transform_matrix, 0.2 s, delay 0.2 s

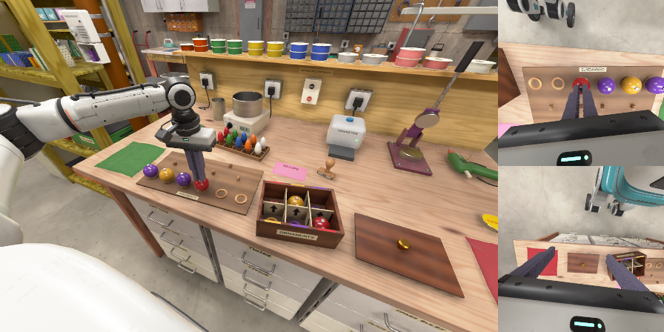R 332 -242 331, 0 0 -100, 0 100 0, 128. L 438 375 72, 0 0 -100, -30 95 0, 8. Base. Camera 145 40 465, 68 36 -64, 47 -88 0
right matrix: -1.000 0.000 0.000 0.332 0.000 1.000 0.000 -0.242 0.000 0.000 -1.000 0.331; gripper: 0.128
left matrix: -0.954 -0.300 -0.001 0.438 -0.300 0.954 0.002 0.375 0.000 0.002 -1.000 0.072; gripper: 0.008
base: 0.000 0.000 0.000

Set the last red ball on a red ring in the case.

left matrix: -0.954 -0.299 0.001 0.446 -0.299 0.954 0.003 0.338 -0.002 0.002 -1.000 0.138; gripper: 0.006
